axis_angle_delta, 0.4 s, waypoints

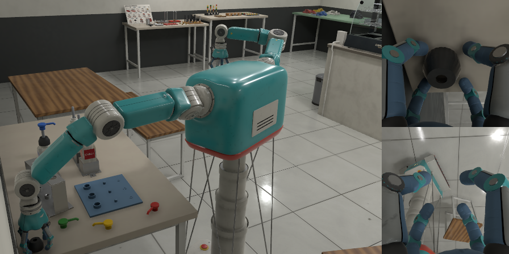R 399 -424 297, -1 0 -100, -93 -36 1, 49, tips 0 -31 123, 31 0 123, 0 31 123, -31 0 123. L 195 805 15, -1 1 -100, 37 -93 -1, 58, tips 0 36 123, 35 0 123, 0 -36 124, -35 0 123. Base. Camera -765 1240 825, 58 -71 -39, -77 -64 2

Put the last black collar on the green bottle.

right position: 0.0 0.0 0.0; gripper: 4.9; thumb: 0.0 0.0 0.0; index: 0.0 0.0 0.0; middle: 0.0 -0.1 0.0; ring: 0.1 0.0 0.0
left position: 0.0 0.0 0.0; rotation: -0.38 -0.62 -0.69 0.3; gripper: 4.8; thumb: 0.0 -0.5 0.0; index: -0.6 0.0 0.0; middle: 0.0 0.6 0.0; ring: 0.5 0.0 0.0
base: 0.0 0.0 0.0
